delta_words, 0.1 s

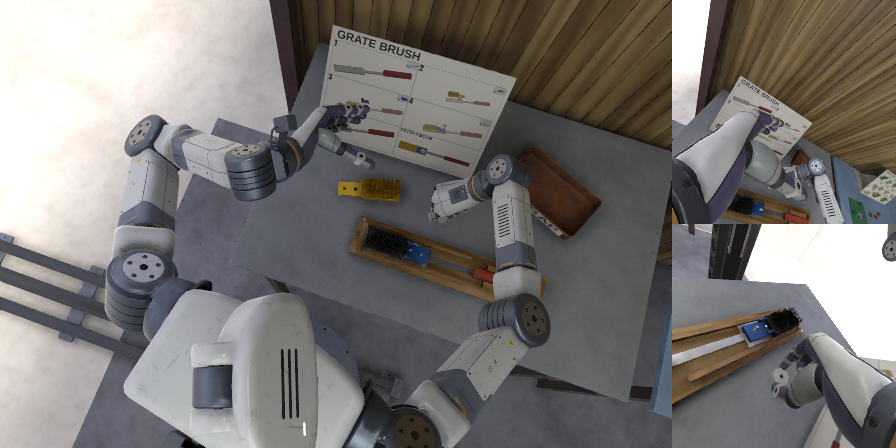R 268 1239 346, 0 100 -1, -98 0 -19, 12, tips 15 28 124, 15 65 125, 7 45 63, -10 42 56, -22 42 51. L 56 849 380, 94 35 -4, 6 -27 -96, 96, tips 15 12 123, 21 -106 124, 4 -106 125, -13 -107 122, -28 -104 102. Base. Camera 1300, 1 97 26, 100 -1 0

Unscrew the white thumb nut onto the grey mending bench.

R right 1 down 24 away 2 cw 1 close 12t501512497i502488497m500499500r500500500l500500500 L right 0
